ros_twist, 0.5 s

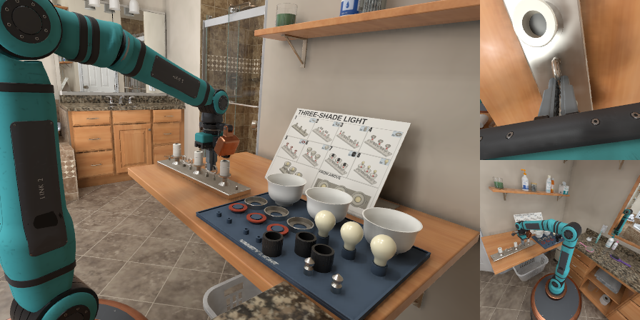R 468 333 863, 0 0 -100, 89 46 0, 5. Base. Camera 299 -630 1156, 26 93 -26, 96 -26 5

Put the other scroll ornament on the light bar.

twist: {linear: {x: 0.001, y: -0.001, z: -0.018}, angular: {x: 0.00, y: 0.00, z: 0.00}}
gripper: {position: 0.000}
cmd_vel: {linear: {x: 0.000, y: 0.000}, angular: {z: 0.000}}
